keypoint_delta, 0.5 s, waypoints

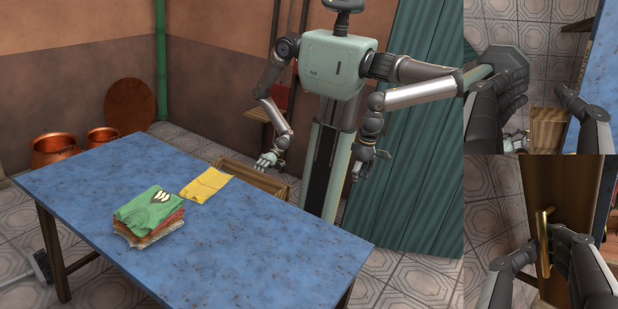R 195 1010 1612, -55 48 -68, -31 -88 -37, 0, tips 0 -4 143, 23 5 145, 0 7 146, -23 6 145. L 547 753 1238, 1 100 0, -65 1 -76, 36, tips 0 28 145, 23 -26 146, 0 -26 147, -23 -26 146. Base. Camera 1716, 3 48 87, 100 -6 0

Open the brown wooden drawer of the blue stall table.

R515498517500503500500503500t500518489i500488494m500486494r500489495 L501500501502499502496500495t500500500i500500500m500500500r500500500 B500500500
